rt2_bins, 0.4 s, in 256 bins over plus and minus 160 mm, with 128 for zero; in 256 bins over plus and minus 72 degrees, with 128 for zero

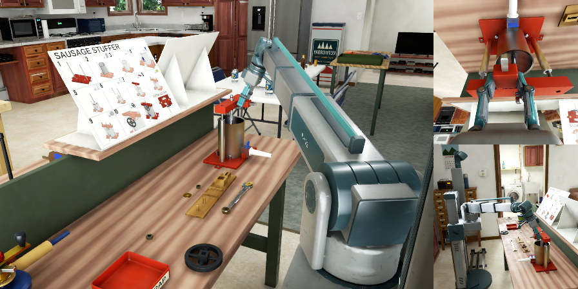R 550 -730 237, 38 0 -92, 1 100 0, 40. Base. Camera 48 573 603, 40 -84 -37, -90 -43 0

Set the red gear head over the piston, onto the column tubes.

0 128 128 108 128 128 128 176 128 128 128
